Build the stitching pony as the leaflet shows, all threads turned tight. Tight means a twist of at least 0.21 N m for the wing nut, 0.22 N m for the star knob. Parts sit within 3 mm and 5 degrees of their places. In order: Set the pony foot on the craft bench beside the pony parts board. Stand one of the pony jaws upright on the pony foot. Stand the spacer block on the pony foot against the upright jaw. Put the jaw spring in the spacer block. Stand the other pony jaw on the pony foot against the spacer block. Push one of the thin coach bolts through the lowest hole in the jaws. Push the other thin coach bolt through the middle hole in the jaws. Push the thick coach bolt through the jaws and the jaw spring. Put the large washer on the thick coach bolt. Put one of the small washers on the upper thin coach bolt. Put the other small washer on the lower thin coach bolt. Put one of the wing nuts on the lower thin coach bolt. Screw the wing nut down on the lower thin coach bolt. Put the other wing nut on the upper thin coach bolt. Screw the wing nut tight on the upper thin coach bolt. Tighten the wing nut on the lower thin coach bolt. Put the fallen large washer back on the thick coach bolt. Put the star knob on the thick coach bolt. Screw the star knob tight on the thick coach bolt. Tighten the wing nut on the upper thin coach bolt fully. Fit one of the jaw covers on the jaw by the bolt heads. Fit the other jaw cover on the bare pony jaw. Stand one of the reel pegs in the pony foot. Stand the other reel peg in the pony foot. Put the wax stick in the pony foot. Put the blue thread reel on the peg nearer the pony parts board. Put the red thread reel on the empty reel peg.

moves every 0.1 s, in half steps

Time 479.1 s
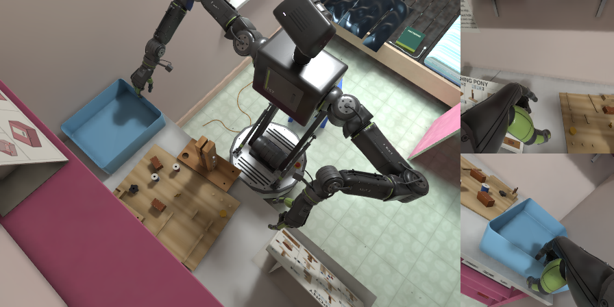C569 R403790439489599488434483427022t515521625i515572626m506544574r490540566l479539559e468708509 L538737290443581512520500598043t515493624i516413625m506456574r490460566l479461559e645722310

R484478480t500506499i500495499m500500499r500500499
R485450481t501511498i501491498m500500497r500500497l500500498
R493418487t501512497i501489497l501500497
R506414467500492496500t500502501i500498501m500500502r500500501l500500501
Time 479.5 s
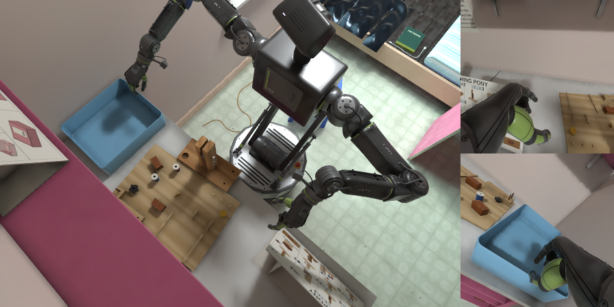C569 R400778435489599488434484426004t516533623i516560623m506544571r490540564l479539557e468707510 L538737290443581512520500598043t515493624i516413625m506456574r490460566l479461559e645722310

R520430438499482488500t499499501i499501501
R526454414500474484500t499495501i499504501
R525472402501472485500t500504499i500496499m500500499r500500499l500500499
R527490396504472488500t500501500i500501500m500499500r499500500l501500500
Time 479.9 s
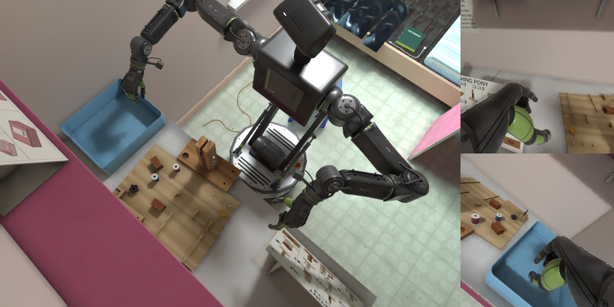C569 R406770416502599487448490415007t515532624i516562624m507544574r490540565l478539559e462715504 L538737290443581512520500598043t515493624i516413625m506456574r490460566l479461559e645722310

R528500397504474493500t500505499i500497499m500500499r500500499l500500499
R532508399503474495500t501507498i501494498m500500497r500500497l500501498
R534516400505474496500t501509498i501491498m500500497l501500497
R533522402505476498500m500500497r500500497l501501497e462548418
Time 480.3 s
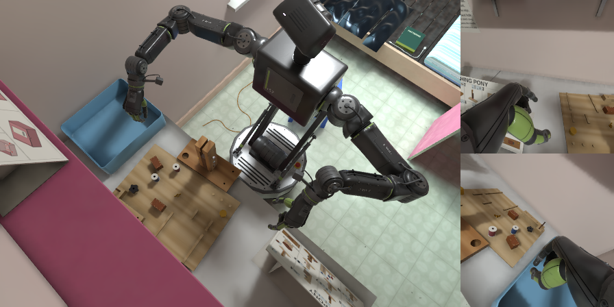C569 R412773393509599492466496406000t516539622i516555623m507544571r490540563l479539557e451730489 L538737290443581512520500598043t515493624i516413625m506456574r490460566l479461559e644722310

R535526401504476502500m500500497r500500497l501501498
R536530404504478505500t499491503i499508503m500500502r500500502l500499502
R537534406504478505500m500500502r500501503
R538534409503478506500t499492502i499507502
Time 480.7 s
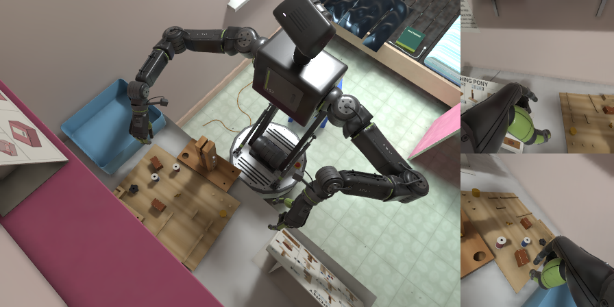C569 R419780372508600497483498402005t515533624i516561625m507544572r490541564l479539558e445738470 L538738289443581512520500598043t515493624i516413625m506456574r490460566l479461559e645722310

R538536409503478506500m500500502r500500502l500500502
R540536410502478508500
R542538409501476510500
R543538412501476512500m499500501r500500501
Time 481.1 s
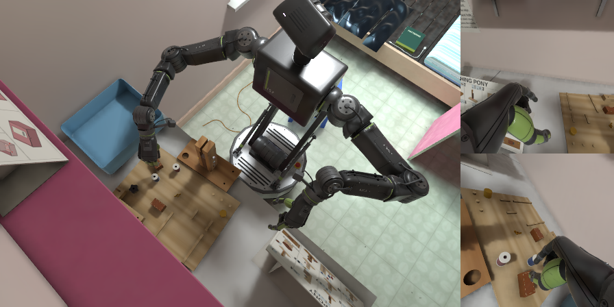C569 R428789352502600500501500400007t515532624i516562625m507544574r490540566l479539559e444745451 L538738289443581512520500598043t515493624i516413625m506456574r490460566l479461559e645722310

R545538413500476513500e512516415
R546536416499474515500
R547534414496472516500
R547532421496472516500
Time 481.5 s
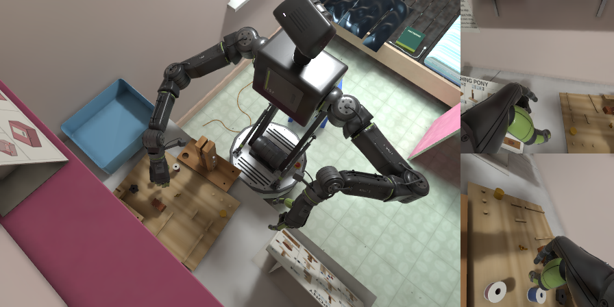C569 R437797333491600499521500402007t515531624i516562625m506544574r490540566l479539559e448748432 L538738289443581512520500598043t515493624i516413625m506456574r490460566l479461559e645722311

R545526429495470518500
R537516445494474515500
R526508464495480513500
R514502483495488509500
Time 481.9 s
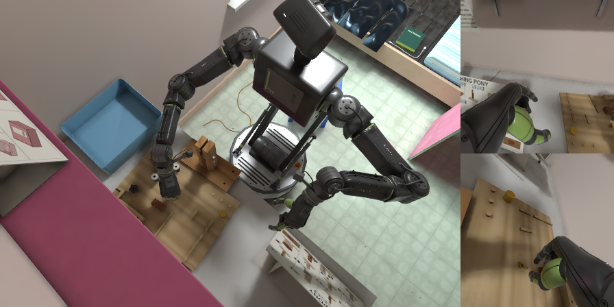C569 R444801322481598494538501407007t515531624i516562625m506544574r490540566l479539559e453750421 L538738289443581512520500598043t515493624i516413625m506456574r490460566l479461559e645722311

hold
hold
hold
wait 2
R500498504
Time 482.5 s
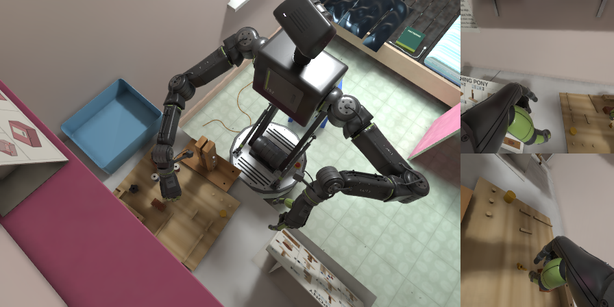C569 R444801321481598492538500408007t515531624i516562625m506544574r490540566l479539559e453751420 L538738289443581512520500598043t515493624i516413625m506456574r490460566l479461559e645722311

R501498507
hold
hold
hold
R499514502
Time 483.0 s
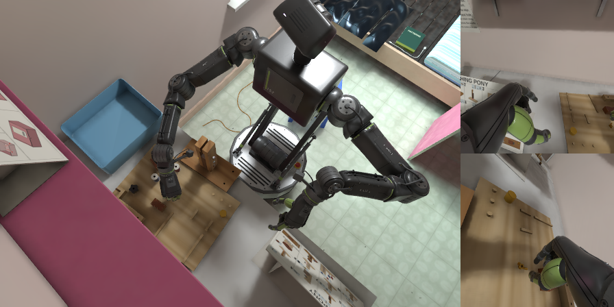C569 R444801322481598492538500408007t515531624i516562625m506544574r490540566l479539559e453751421 L538738289443581512520500598043t515493624i516413625m506456574r490460566l479461559e645722311

R499528502
R499530502
R499524502500498500500
R500520504
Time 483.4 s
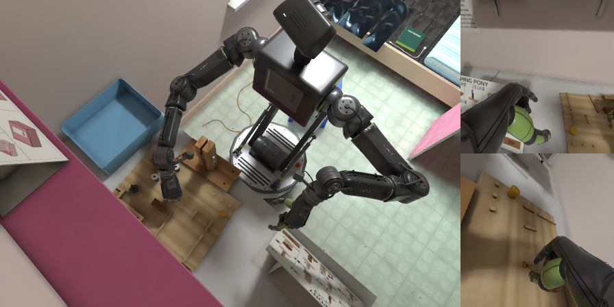C569 R443807322481598493539500408007t515531624i516562625m506544574r490540566l479539559e454753420 L538738289443581512520500598043t515493624i516413625m506456574r490460566l479461559e645722311

R500518504
R501510503
hold
hold
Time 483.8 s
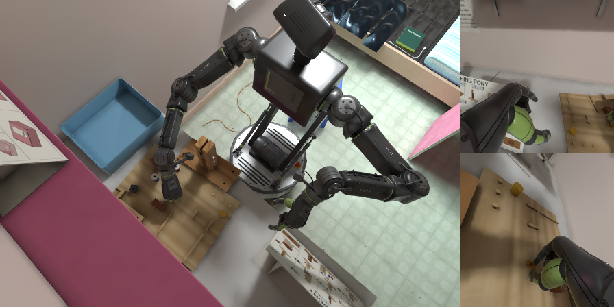C569 R443810322481598493539501408007t515531624i516562625m506544574r490540566l479539559e455754420 L538738289443581512520500598043t515493624i516413625m506456574r490460566l479461559e645722311

Rt500505500i500496500
hold
Rt500505500i500495500
Rt500505500i500495500
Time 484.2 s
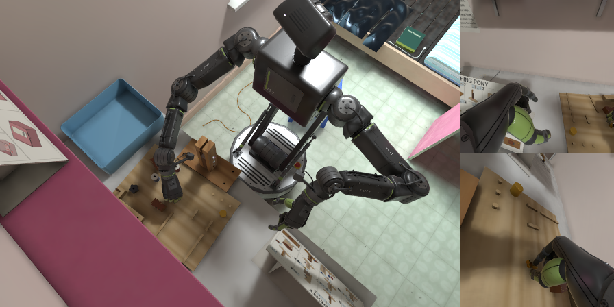C569 R444810322481598493539501408000t515536624i516558625m506544574r490540566l479539559e455754420 L538738289443581512520500598043t515493624i516413625m506456574r490460566l479461559e645722311

Rt500504500i501495500
Rt500504500i501495500
R499496502t500505500i501495500 L497500505
R499486502t500504499i500496499r500500499 L485512519500504500500
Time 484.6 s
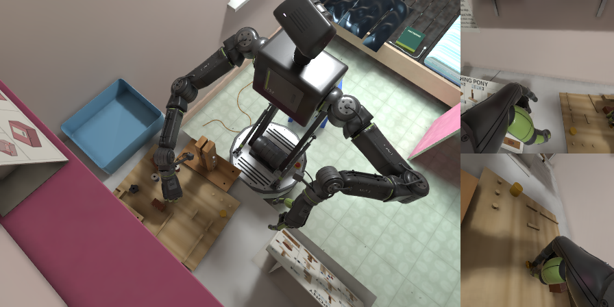C569 R443810322481598493539501408000t515539625i516555626m506544574r490540566l479539559e455754420 L537738290443581512521500598043t515493624i516413625m506456574r490460566l479461559e645722310

R501474503t501505498i501495498m501500497r500500497l500501498 L471528537500510500500
R499456502t501508497i501493497l501500497e487476502 L459542551500512500500
R497440501500504500500t501508498i501492498m500500497r500500497 L452550560500512500500
R489432487496514503500m500500497r500500497l500500498 L449552566500512500500
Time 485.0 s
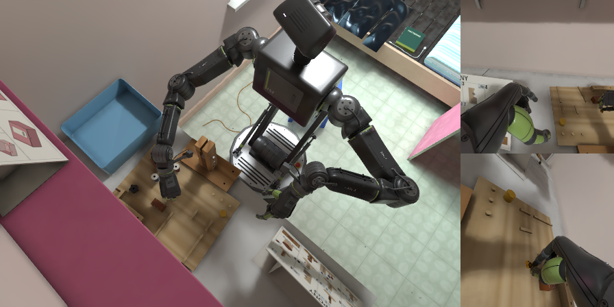C569 R443799321480598493536500407000t515540625i516554626m506544571r490540563l479539557e453750420 L528748301444581518529499596043t515493624i516413625m506456574r490460566l479461559e639726307

R483434473492526502500m500500497l500501498 L449552566500510500500
R483438468492532502500 L449554566500510500500
R487440473492536502500m500500498r499501498l500501498 L450554564500510500500
R495438484495536502500 L450552564498510499500e433538484
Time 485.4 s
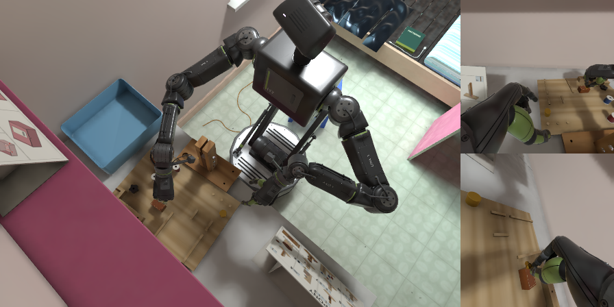C569 R439787315477597493513495401000t515540625i516553626m506544568r490541560l479540554e452745417 L517760314446581522536499593043t515493624i516413625m506456574r490460566l479461559e626735303

R503434495498536499500t501507498i501494498 L450552564498510499500
R509430505500536496500 L450552564500510500500
R514430512502536492500i501495498r500500501l501500501 L449554566500508500500
R518430521504536488500 L449554566500508500500
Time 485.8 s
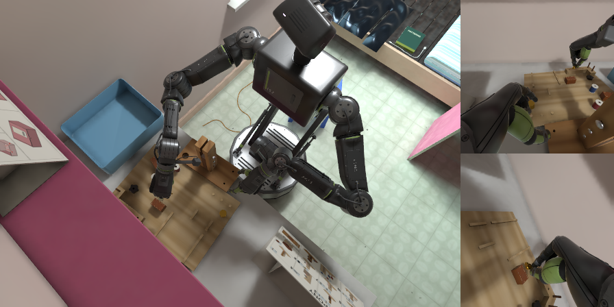C569 R441772316480598499486496401000t515538625i517552626m506544567r490541560l479541554e451739415 L506772328448582525543499591043t515493624i516413625m506456574r490460566l479461559e611745302

R520432527508534486500 L450552564500510500500e433544511
R517436532508530481500 L451552562500510500500e435540515
R516440534508528477500 L451552562500510500500e437542520
R510448540510526473500t501509497 L450554564500512500500e439542524
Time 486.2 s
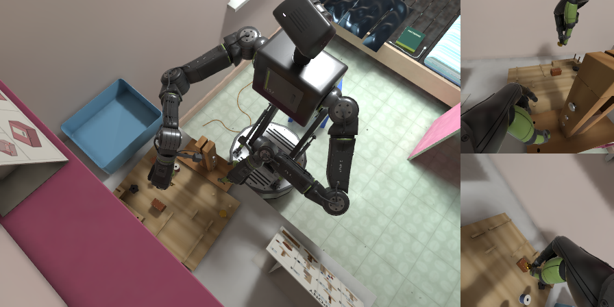C569 R445759323495600508464506407000t515538625i517552626m506544567r490541561l479541555e450733414 L495785342450582529549499587043t515493624i516413625m506456574r490460566l479461559e596755306

R508454541508524473500t502510497r500500499l500500499 L452550560499512502500e445538527
R502460542506522472500i501495498m500500499 L460540549499512502500
R501466544505520469500t502511496i501494498m500501498r500501498l500500498 L472530535500510500500
R499474545502518467500t501509497i500496499l500500499 L487514520
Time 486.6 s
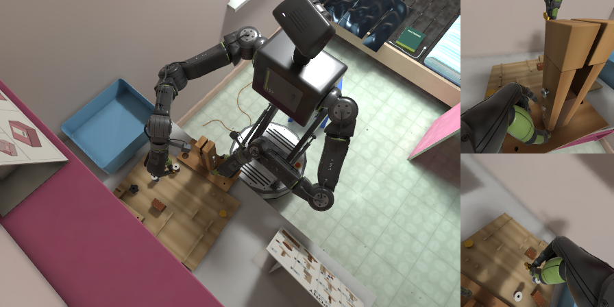C569 R447751332519598510452519414000t515538625i517551625m506544566r490542559l478541553e448729417 L487793351453582533556499583043t515493624i516413625m506456574r490460566l479461559e587761311

R498480542502516467500i500497499m500501500
R495488543500516466500m500500501r500500501l501500501e486504534 L502498501
R495494543498516465500m500499502
R494500545496516466500
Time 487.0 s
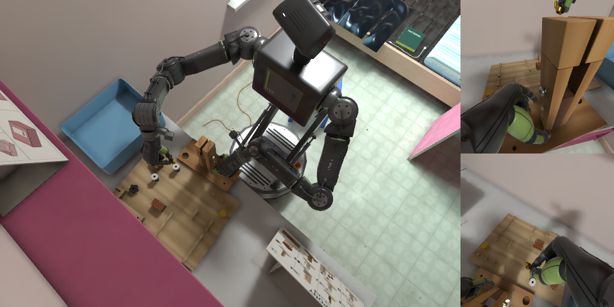C569 R446749341544589505448531420000t515539625i516552626m506544567r490542560l479541554e445731425 L487793352453582533556499583043t515493624i516413625m506456574r490460566l479461559e586762311

R496506546496514466500
R499514545495514468500
R502520542493514467500
R505526541491514466500
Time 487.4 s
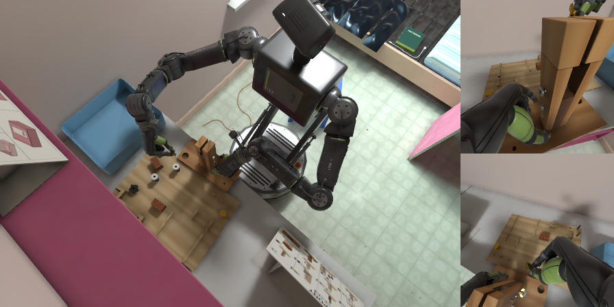C569 R447752350565576495448540424000t515539625i516552626m506544568r490542560l479541554e444738436 L487793352453582533556499583043t515493624i516413625m506456574r490460566l479461559e586762311

R507534542490516467500
R511544542489516469500
R517550541488516468500
R523562537488516468500
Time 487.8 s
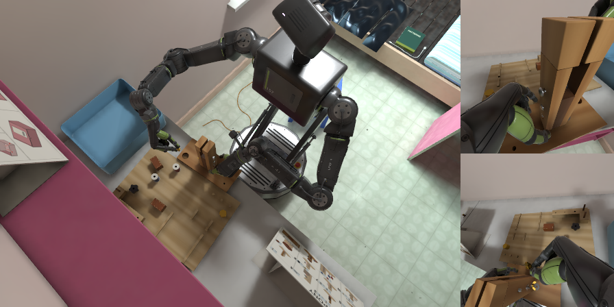C569 R450762358580557480449546427000t515539625i516552626m506544568r490542560l479541554e446749451 L487793352453582533556499583043t515493624i516413625m506456574r490460566l479461559e586762311

R530572537487516470500
R536578535485516469500
R540584535485516469500
R542588536484518471500
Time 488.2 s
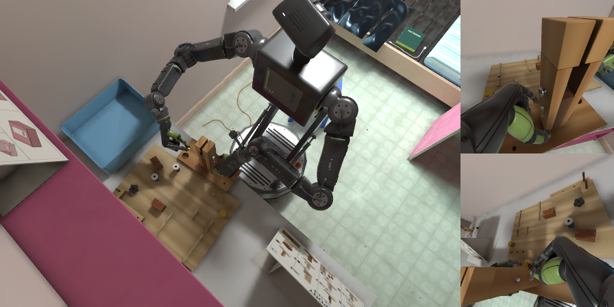C569 R458779365587535464451549428000t515539625i516552626m506544568r490542560l479541554e454760469 L487793352453582533556499583043t515493624i516413625m506456574r490460566l479461559e586762311

R541584534486518472500
R535572528490514476500e542532548
R525554520491510484500e533524531
R514528512496506491500
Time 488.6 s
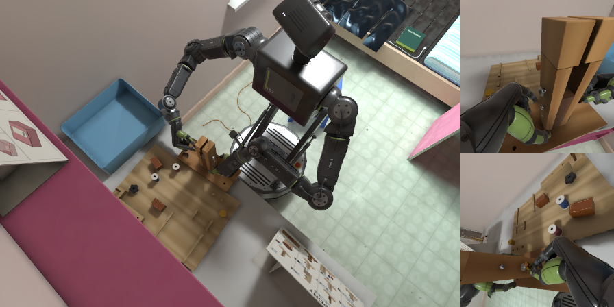C569 R464792370586518453451551429000t515539625i516552626m506544568r490542560l479541554e463768480 L487793352453582533556499583043t515493624i516413625m506456574r490460566l479461559e586762311

R507508504
R503498499500500500500
R503498499
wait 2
R505498498
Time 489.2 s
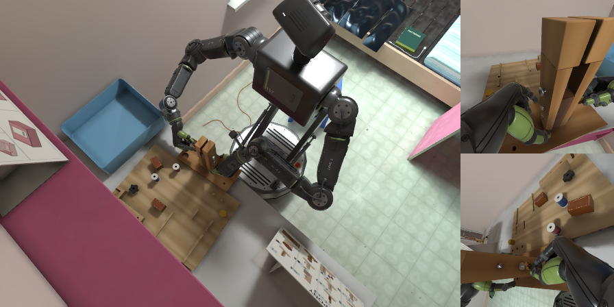C569 R464793370586518453451551429000t515539625i516552626m506544568r490542560l479541554e464768481 L487793352453582533556499583043t515493624i516413625m506456574r490460566l479461559e586762311

R506496497 L504498500
hold
hold
hold
R503498499502502501500 L486498509
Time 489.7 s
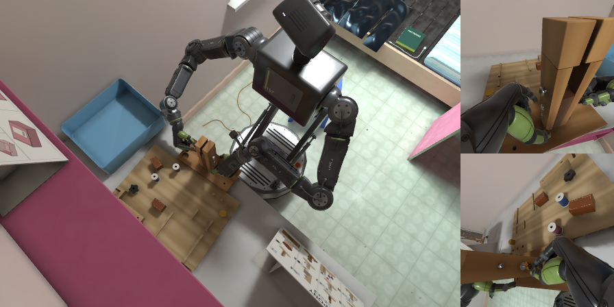C569 R465792370586518453451551429000t515539625i516552626m506544568r490542560l479541554e464768480 L487793352453582533556499583043t515493624i516413625m506456574r490460566l479461559e586762311

R503498499506506501500 L474496515
R503498499509506500500 L474496518
R503498499509506500500 L484498512
R504498497508506502500 L494498506
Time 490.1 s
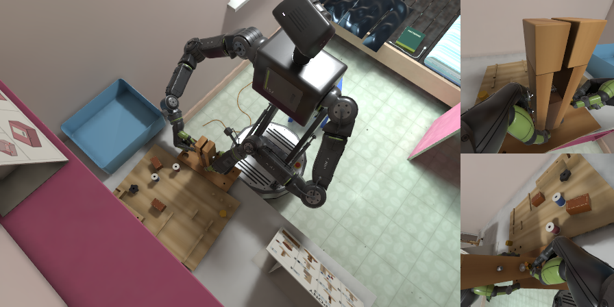C569 R465793369584521451448555434000t515539625i516552626m506544568r490542560l479541554e463766481 L482793355453582533556499583043t515493624i516413625m506456574r490460566l479461559e580763313

R506498497508506502500
R509498496506506501500
R509498496 L502498501
hold
